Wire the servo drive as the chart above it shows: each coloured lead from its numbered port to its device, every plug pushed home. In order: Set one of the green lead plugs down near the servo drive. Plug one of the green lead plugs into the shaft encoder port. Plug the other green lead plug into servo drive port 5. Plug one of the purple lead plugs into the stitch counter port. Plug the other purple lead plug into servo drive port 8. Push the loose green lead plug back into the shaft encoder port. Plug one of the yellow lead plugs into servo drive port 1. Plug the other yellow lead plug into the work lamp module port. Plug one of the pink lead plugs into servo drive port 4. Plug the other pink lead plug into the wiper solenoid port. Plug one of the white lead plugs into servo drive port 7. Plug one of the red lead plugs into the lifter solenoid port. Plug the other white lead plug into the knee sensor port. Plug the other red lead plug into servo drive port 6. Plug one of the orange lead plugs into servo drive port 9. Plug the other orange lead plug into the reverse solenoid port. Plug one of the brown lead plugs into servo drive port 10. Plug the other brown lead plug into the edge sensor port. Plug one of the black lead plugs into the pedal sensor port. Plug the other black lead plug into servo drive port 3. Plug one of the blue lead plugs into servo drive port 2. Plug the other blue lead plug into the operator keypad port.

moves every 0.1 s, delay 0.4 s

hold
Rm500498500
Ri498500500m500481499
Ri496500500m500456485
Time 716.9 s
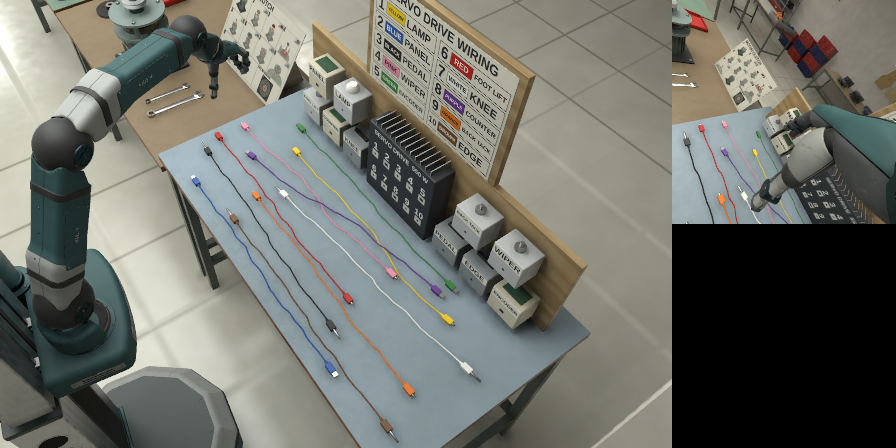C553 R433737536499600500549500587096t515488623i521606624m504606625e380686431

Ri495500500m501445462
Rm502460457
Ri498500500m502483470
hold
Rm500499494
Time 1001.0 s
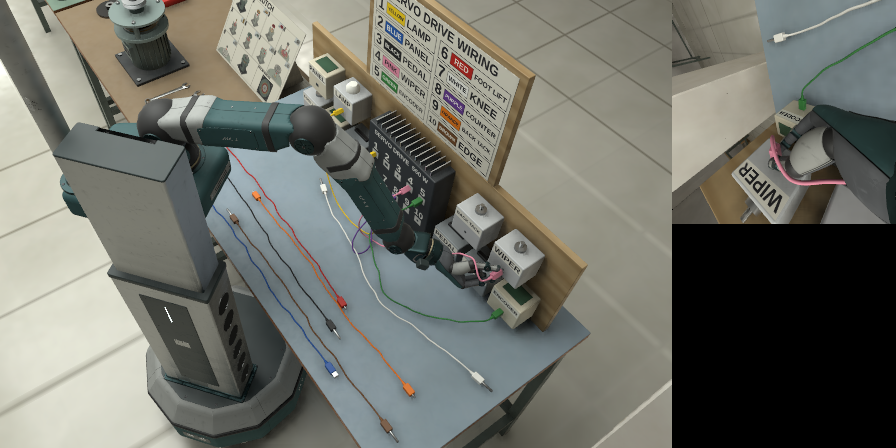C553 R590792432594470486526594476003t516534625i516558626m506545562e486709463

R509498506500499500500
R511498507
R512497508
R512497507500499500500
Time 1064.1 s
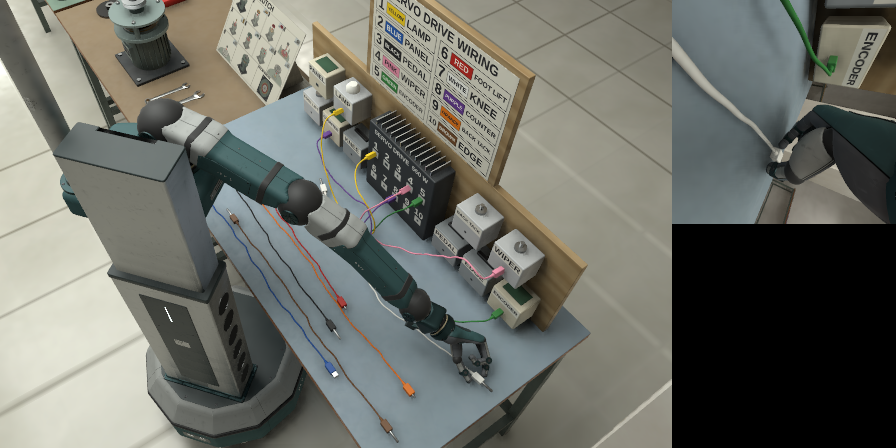C553 R581836388525561425594505535014t515526625i515568625m506544574e479746448

Rt500505500i501495500
Rt500505500i501495500
Rt500503499i500497499
Rt501508497i501491497m500500498
Rt501514495i502486495m500500497
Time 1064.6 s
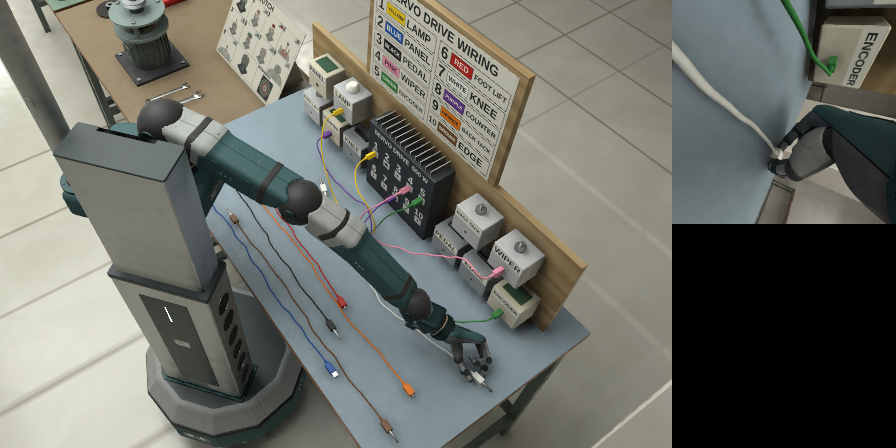C553 R581836388525561425594505535007t515531625i515563626m506544574e479746448

Rt501515495i502485495m500500497
Rt501515495m500500497
Ri503485495m500500497
Rm500500497
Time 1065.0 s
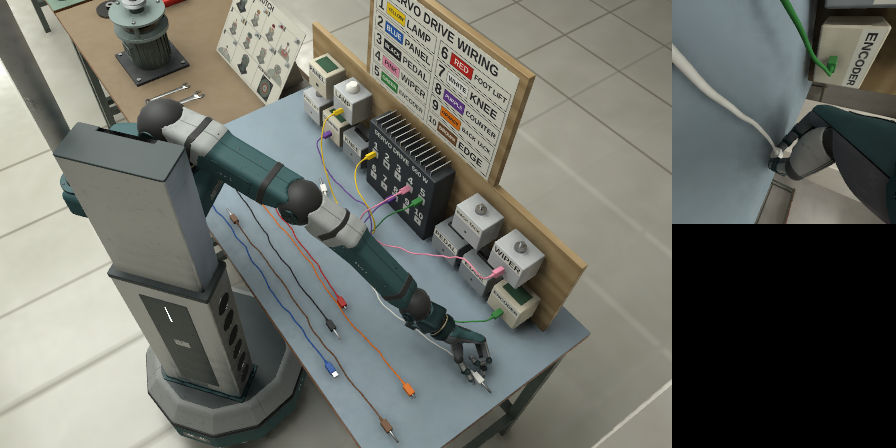C553 R581836388525561425594505535004t516534624i516561625m506544573e479746448

Rm500500497
R498494501
R496484504t501513496i502484494m500500497
R491474508500499501500
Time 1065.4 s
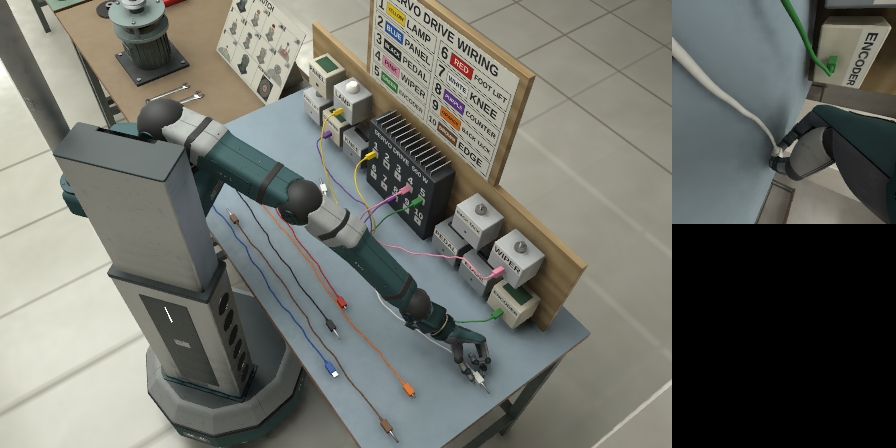C553 R581835388525561425594505535003t516535624i516561625m506544568e479746448

R484468512499498502500m500500497
R473469520496496505500
R460474530493492508500
R451478537492489511500m500501499
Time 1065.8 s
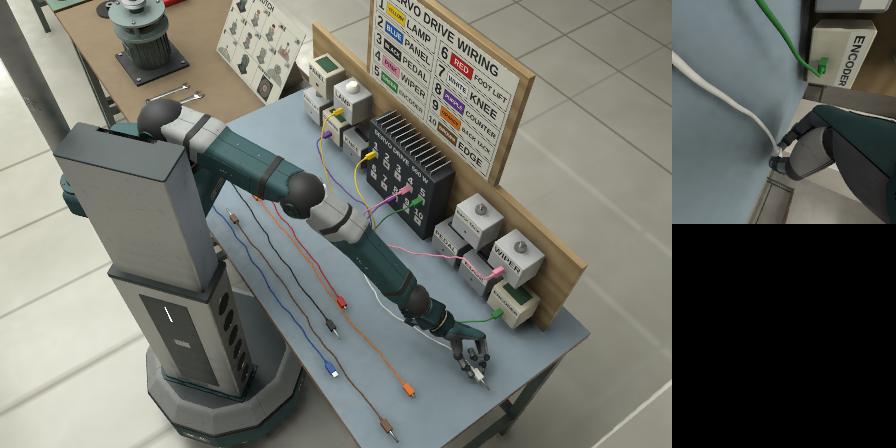C553 R579829390525561425593506536003t516534624i516561625m506544566e481734447

R447480540491488512500
R446481540491487512500
R446482541490486512500
R446484543490485512500
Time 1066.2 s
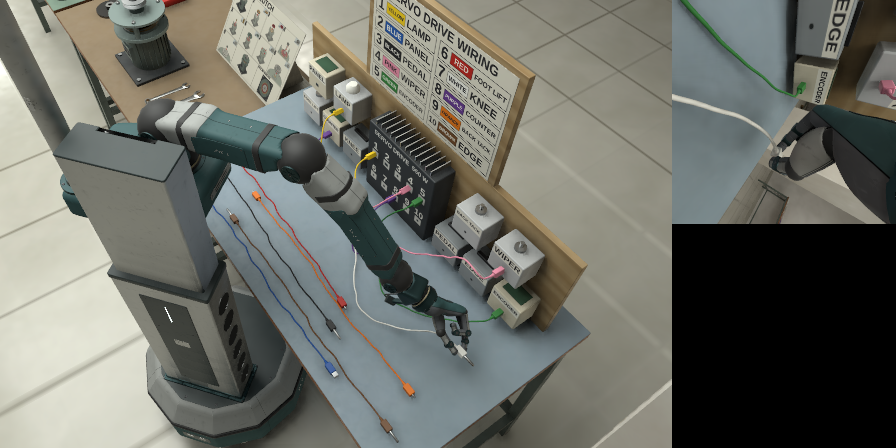C553 R561816405528556422586521546003t516534624i516561625m506545563e480707450

R447488545490483512500
R449492548489481512500
R451497550488479512500
R454500552488477512500
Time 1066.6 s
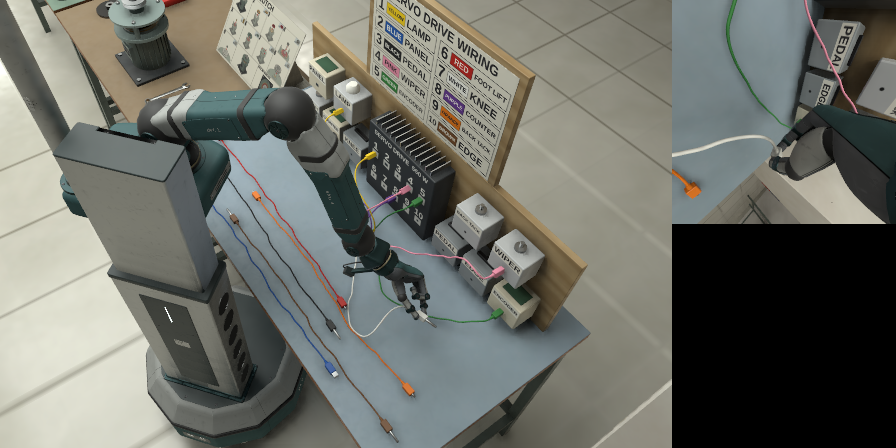C553 R539808424536550421569542558004t516534624i516561625m506545563e475686458

R456503554488475511500
R457504556487472510500
R459504557487470510500
R465506557488470508500
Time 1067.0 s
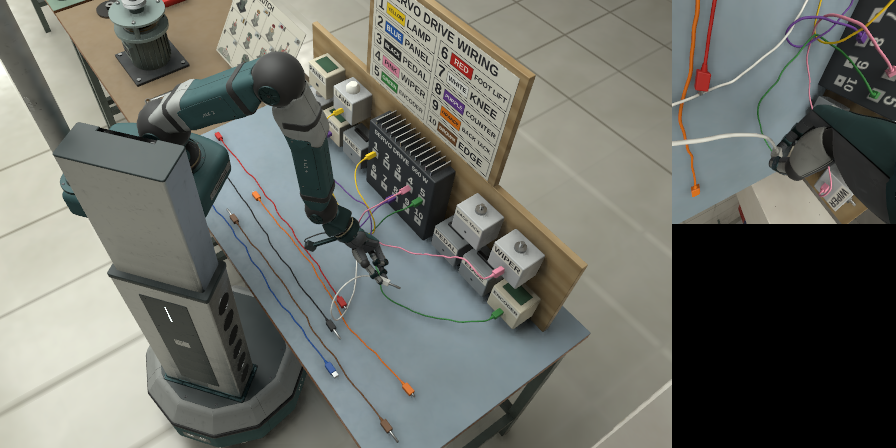C553 R521807444551545426544560567004t516534624i516561625m506545563e472676467

R473509555490472504500
R481511551492475501500
R487513547494478498500
R489514545496480496500
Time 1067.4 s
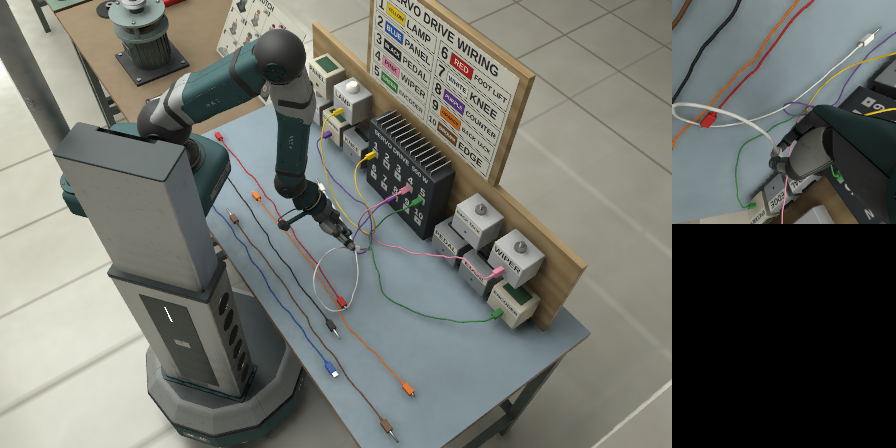C553 R503809471575540448502577563004t516534624i516561625m506545563e473674480

R487515543497482495500
R487514537498484495500
R489511529499488495500
R493507519500492497500
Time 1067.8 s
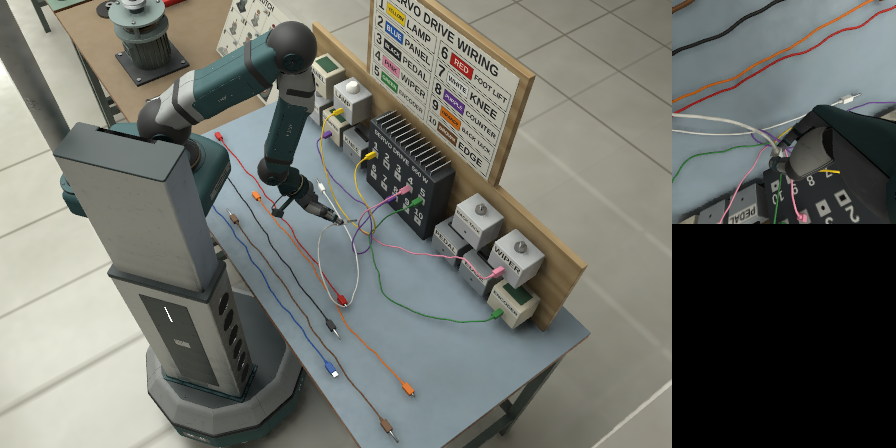C553 R499813489588535468488582555004t516534624i516561625m506545563e478683495

R497503510
hold
hold
hold
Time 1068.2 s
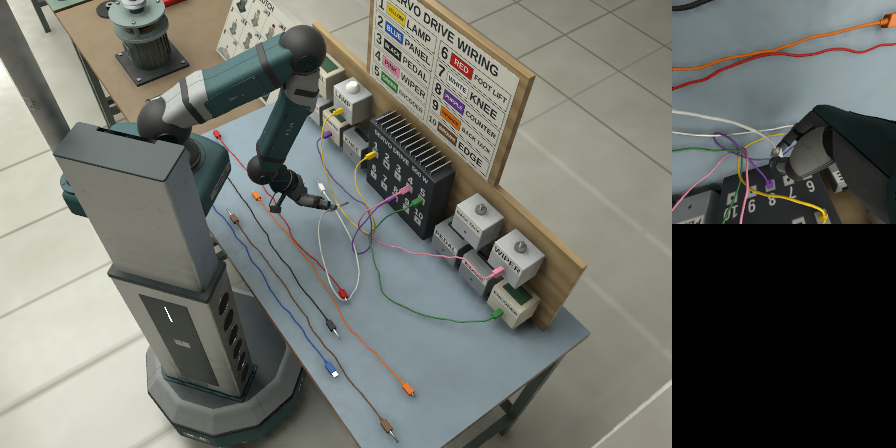C553 R495818502595528485483585551004t516534624i516561625m506545563e481694507

hold
Rt502513496
hold
hold
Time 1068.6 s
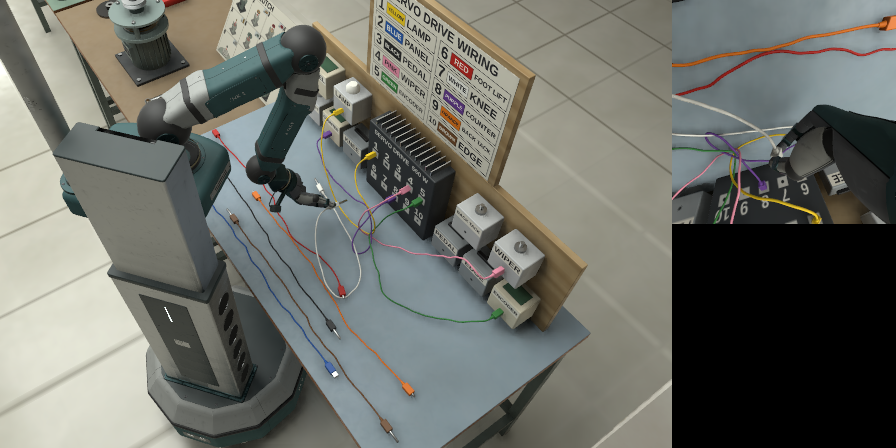C553 R495818503595528485483584551004t516534624i516561625m506545563e481694508

hold
hold
hold
hold
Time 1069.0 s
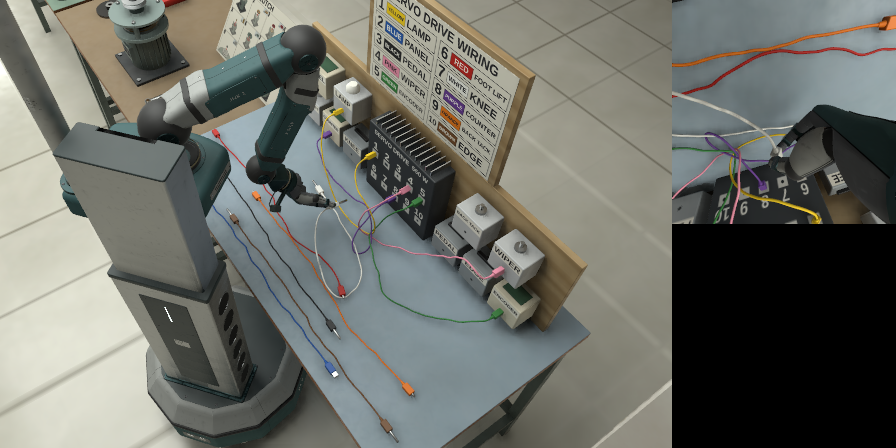C553 R495818503595528485483584551004t516534624i516560625m506545563e481694508

R508503504500499499500
R518505510500499498500
R526508515501498498500
R531509518501498498500
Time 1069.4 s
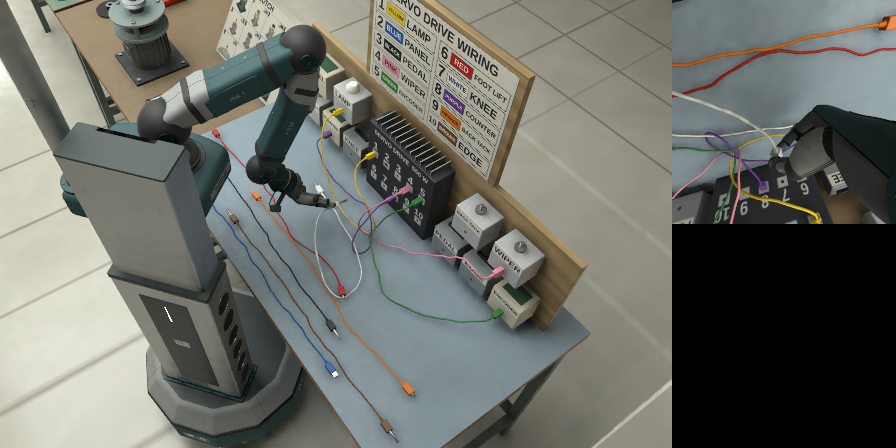C553 R495818503595528485483584551004t516534624i516560625m506545563e481694508

R532508518501498498500
R529506518500498499500
R523504515500498500500
R517502512
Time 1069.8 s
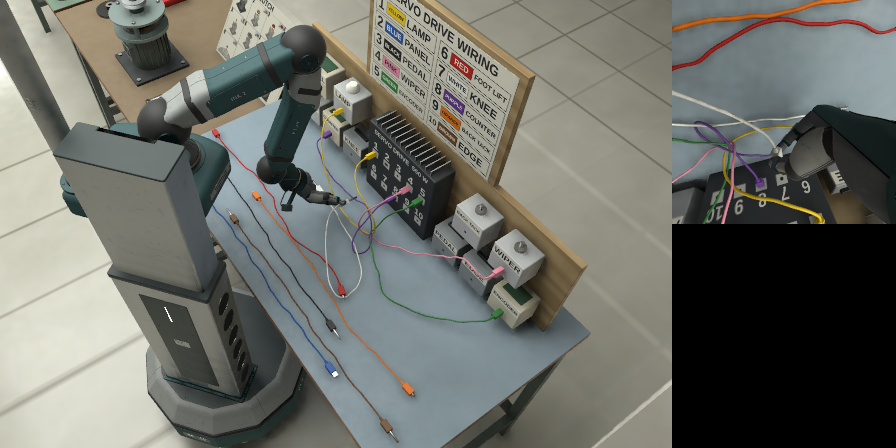C553 R505821508596525488484584551004t516534624i516560625m506545563e481695510

R509501507500499500500
R503500503
hold
hold
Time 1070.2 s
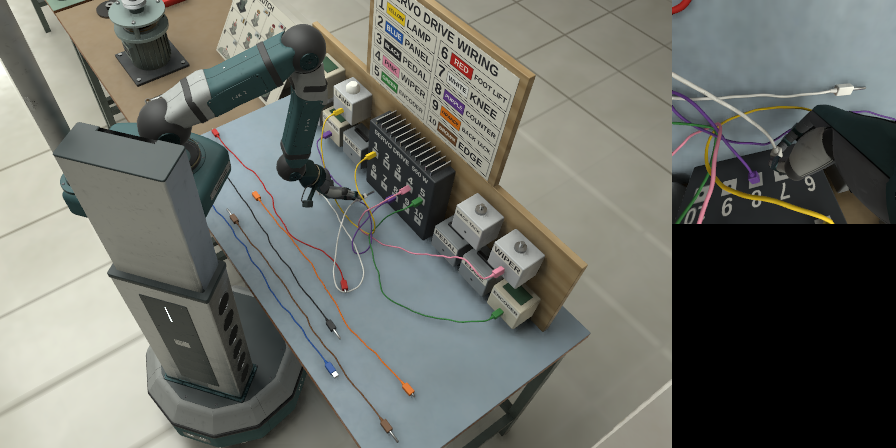C553 R516823515597524490484584551004t516534624i516560625m506545563e481696512

hold
hold
hold
hold
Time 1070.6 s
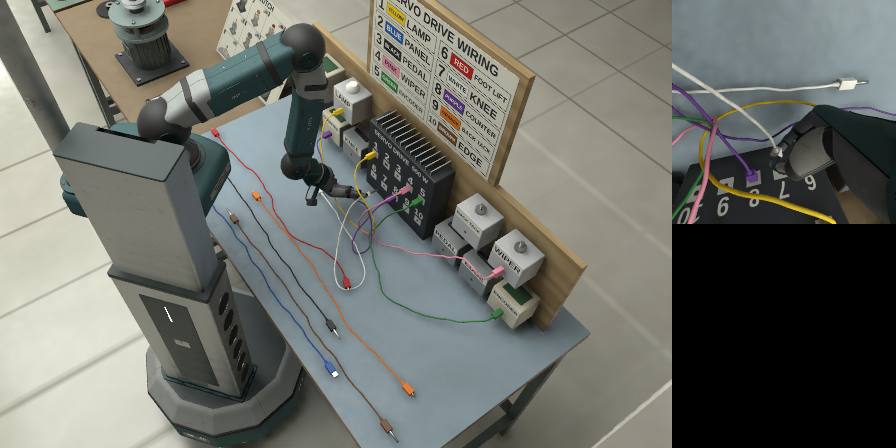C553 R517823515597524491484585551004t516534624i516560625m506545563e481696512

hold
hold
hold
hold
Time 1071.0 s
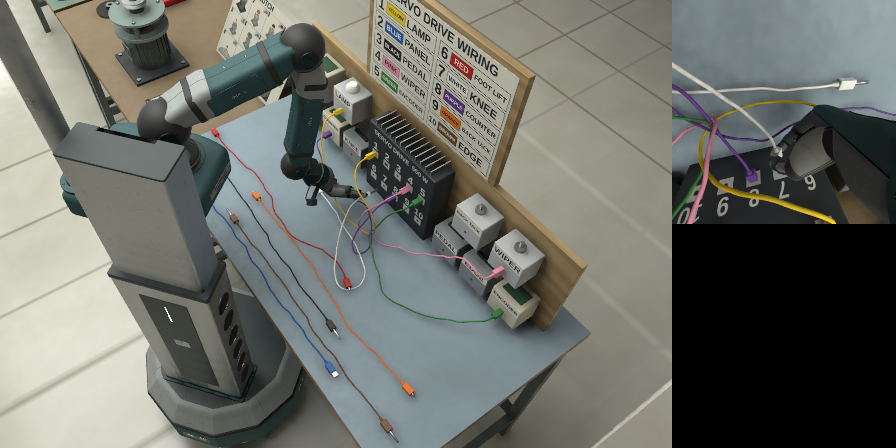C553 R517823515597524491484585551004t516534624i516560625m506545563e481696512

hold
hold
hold
hold
